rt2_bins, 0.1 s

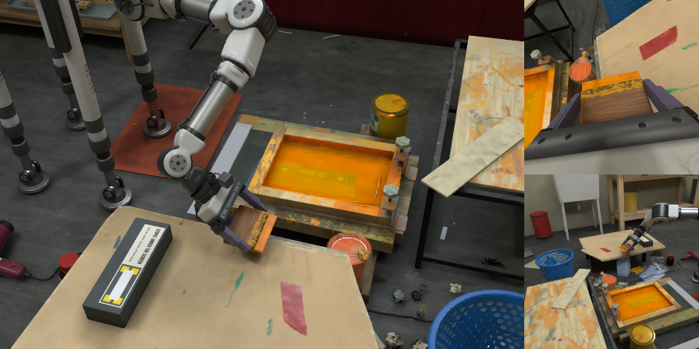R 644 -447 305, 74 -5 -67, -6 -100 1, 107. Base. Camera 958 -1358 1359, -22 70 -68, 97 25 -5

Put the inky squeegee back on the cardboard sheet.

0 129 119 123 128 121 128 35 128 128 128
